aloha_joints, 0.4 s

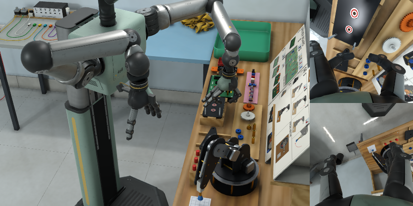R joints 159 51 -131 125 -84 40 61, 399 -295 397, 1 0 -100, 0 100 0, 126, tips 0 -75 145, 23 74 147, 0 74 147, -23 74 147. L joints 97 65 -112 116 -74 -1 1, 430 331 106, -3 -5 -100, 75 65 -5, 31, tips 0 25 130, 23 -99 132, 0 -23 131, -23 -102 129. Torso joints 737. Camera 1135 -1300 1353, -46 68 -57, 84 54 -4
[1.702, 1.135, -1.950, 2.029, -1.291, -0.012, 0.018, 0.24, 0.000, 0.025, 0.130, 0.023, -0.099, 0.132, 0.000, -0.023, 0.131, -0.023, -0.102, 0.129, 2.766, 0.891, -2.290, 2.177, -1.460, 0.703, 1.060, 1.00, 0.000, -0.075, 0.145, 0.023, 0.074, 0.147, 0.000, 0.074, 0.147, -0.023, 0.074, 0.147, 0.737]

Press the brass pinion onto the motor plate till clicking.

[1.585, 0.891, -1.964, 1.596, -1.164, 0.051, 0.127, 0.25, 0.000, 0.025, 0.129, 0.023, -0.103, 0.128, 0.000, -0.024, 0.130, -0.023, -0.102, 0.129, 2.771, 0.892, -2.288, 2.179, -1.463, 0.706, 1.060, 1.00, 0.000, -0.075, 0.145, 0.023, 0.074, 0.147, 0.000, 0.074, 0.147, -0.023, 0.074, 0.147, 0.735]
